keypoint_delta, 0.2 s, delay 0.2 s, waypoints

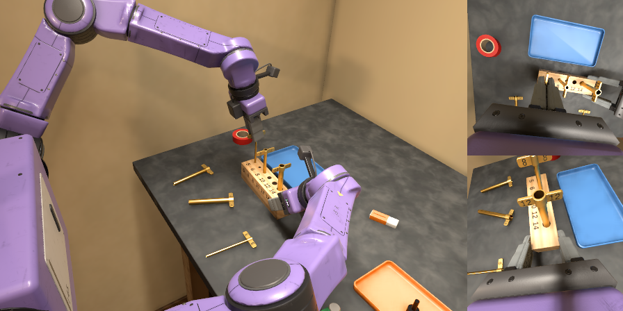R 115 615 671, -32 70 64, 89 0 45, 50. L 53 520 811, 23 97 10, 46 -2 -89, 7. Camera 658, 0 59 81, 100 1 0

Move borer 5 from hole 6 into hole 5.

R500500500507502503492502496 L500522501496500505503500493
